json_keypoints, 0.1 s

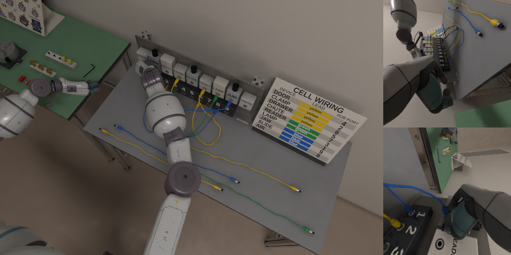R 1016 287 214, 79 -2 -62, 2 100 0, 0, tips 25 44 133, 27 72 135, 9 56 78. L 813 541 161, 78 12 -61, -20 98 -7, 6, tips 25 -39 133, 27 -77 136, 9 -55 93. Base. Camera 365 -266 1279, 37 20 -91, 46 -89 0
{"right": {"points": [921.4, 289.3, 288.2, 1015.6, 277.4, 214.1, 1016.0, 297.5, 214.1], "thumb": [25.4, 43.6, 133.0], "index": [27.0, 72.3, 134.6], "middle": [8.8, 55.9, 78.3]}, "left": {"points": [719.5, 526.4, 234.7, 810.5, 553.4, 160.2, 815.8, 527.8, 162.0], "thumb": [24.6, -39.3, 133.3], "index": [26.6, -77.3, 135.6], "middle": [8.7, -54.6, 92.7]}, "base": [0.0, 0.0, 0.000]}

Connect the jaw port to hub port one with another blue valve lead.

{"right": {"points": [925.0, 289.2, 285.2, 1019.1, 277.0, 211.1, 1019.6, 297.0, 211.1], "thumb": [26.4, 55.6, 127.0], "index": [29.0, 61.3, 128.6], "middle": [8.8, 55.9, 78.2]}, "left": {"points": [721.6, 526.9, 233.0, 812.4, 554.2, 158.2, 817.8, 528.1, 160.1], "thumb": [24.6, -39.0, 133.3], "index": [27.3, -77.1, 135.5], "middle": [8.8, -54.8, 92.3]}, "base": [-0.1, 0.0, 0.000]}
